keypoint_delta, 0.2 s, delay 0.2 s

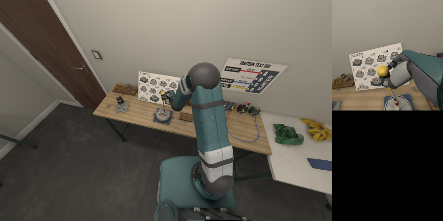R -18 644 623, -70 56 45, 54 0 84, 13, tips 15 25 124, 15 66 125, 6 40 64. Base. Head 1 54. Camera 925, 0 81 59, 100 0 0

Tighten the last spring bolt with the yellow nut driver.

R498500504500506490504506498t500498500i500502500m500500500 B500500500 E499500
